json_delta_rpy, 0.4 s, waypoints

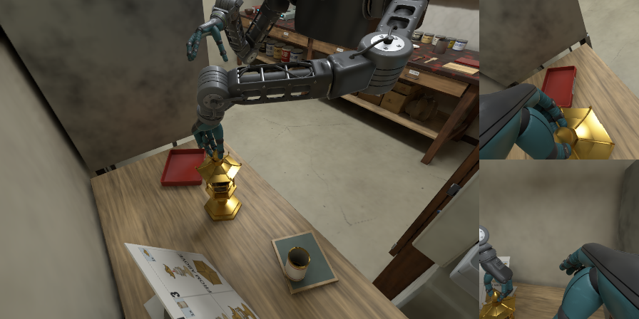R 488 -94 426, 25 60 -76, 96 -8 26, 96, tips 15 -12 123, 21 106 124, 4 106 125, -13 107 122. L 627 174 254, -4 27 -96, -11 95 27, 22, tips 15 -28 124, 24 -65 125, 7 -64 125, -10 -42 58. Camera 847 652 690, -40 -63 -66, -84 55 -2

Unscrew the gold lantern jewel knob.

{"right": {"position": {"x": 0.0, "y": -0.2, "z": -0.1}}, "left": {"position": {"x": 1.2, "y": 0.1, "z": 0.5}, "rotation": {"roll": -0.4, "pitch": -0.6, "yaw": 49.3}, "grip": 0.07, "thumb": {"thumb_x": 2.0, "thumb_y": -12.1, "thumb_z": -3.1}, "index": {"index_x": -0.7, "index_y": 4.0, "index_z": -1.0}, "middle": {"middle_x": -0.2, "middle_y": 5.6, "middle_z": -2.0}, "ring": {"ring_x": 0.0, "ring_y": -0.4, "ring_z": -2.0}}}
